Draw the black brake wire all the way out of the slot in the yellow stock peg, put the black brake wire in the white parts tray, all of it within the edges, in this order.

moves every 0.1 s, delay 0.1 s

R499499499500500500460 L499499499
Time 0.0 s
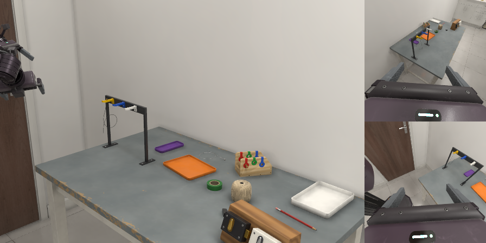C519 R364591592488559580597488523110e314584494 L317587724581555478473502404110e197586723

R501501502500501500460
R503504507499502500460
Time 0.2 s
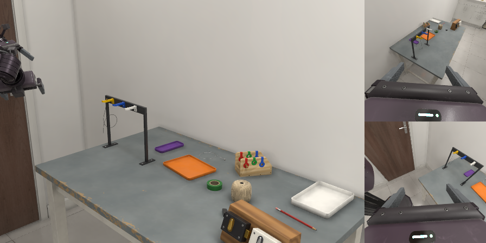C519 R365591592488559580597488522110e314584494 L317587723581555478473502404110e197586723

R507509516498503501500
R513514525497505502460 L499500500
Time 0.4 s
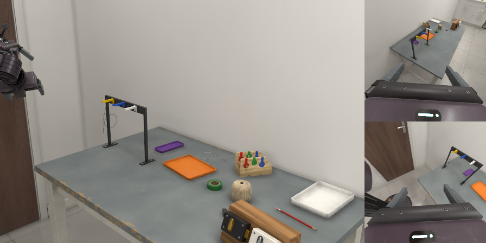C519 R366592594490560580597489521089e315584494 L317586723581555478473502404110e198586723

R518518532496508502460
R520521538495509502466
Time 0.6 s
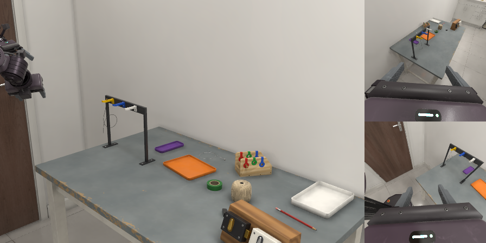C519 R371597602493562578599492515053e325583497 L317587724581555478473502404110e198586723

R521523541495510502500
R521523543495511502500
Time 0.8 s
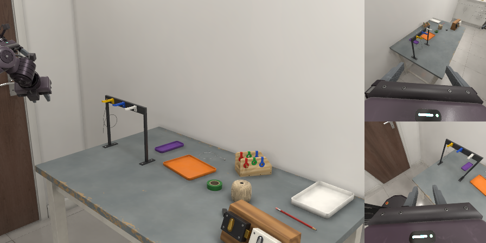C519 R376603612497565576599494509033e335584501 L317587724581555478473502404110e197586723

R520522543495511502500
R520522543495511502500
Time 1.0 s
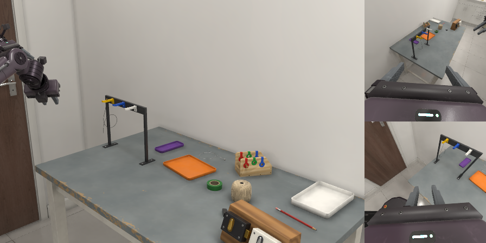C519 R379606619501568574600496503033e340585504 L317587724581555478473502404110e197586723

R519521544496511502500
R518521545496511501500e540515548
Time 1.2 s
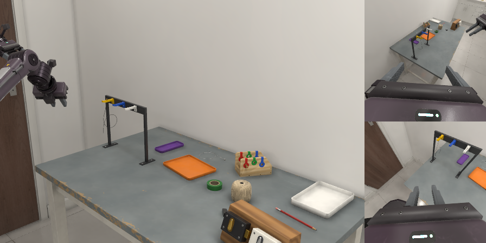C519 R384611629505570571600498495033e351589513 L317587724581555478473502404110e197586723

R517520545496511501500e534511550
R516518546496511501500
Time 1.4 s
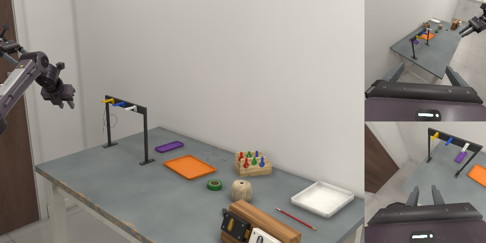C519 R389617641510573568599500485033e363594528 L317587724581555478473502404110e197586723

R514517547496511501500
R514516547496511501500
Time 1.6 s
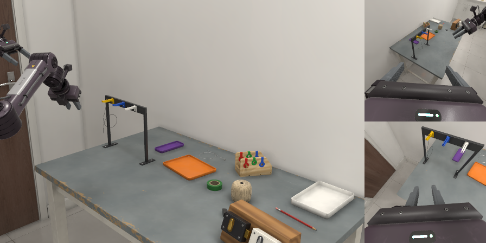C519 R392620649514575565598500479033e367595534 L317587724581555478473502404110e197586723

R513515548497512501500
R512513549497512501500e510493555
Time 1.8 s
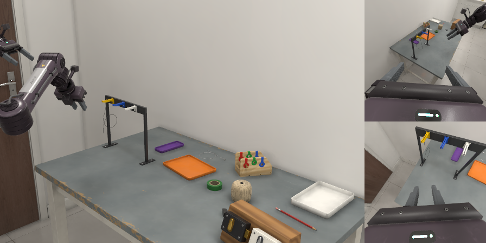C519 R395624660518577562596501471033e371596546 L317587724581555478473502404110e197586723

R511510549497511500500e506487555 Le502500501
R510507549497511500500
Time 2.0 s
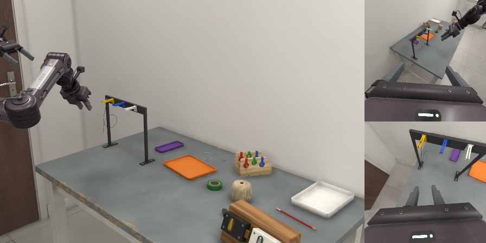C519 R398627671522579558593501463033e374595558 L317586724581555478473502404110e197586723

R508507545498511500500
R506504540498510500500
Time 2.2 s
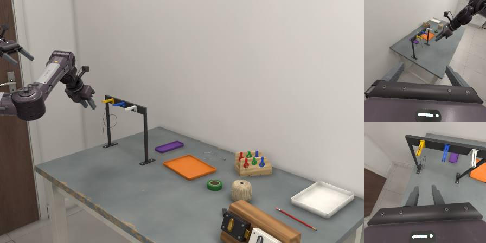C519 R400629682526580554590501456033e374593570 L317587724581555478473502404110e197586723

R505502530499508500500
R503499519500505499500
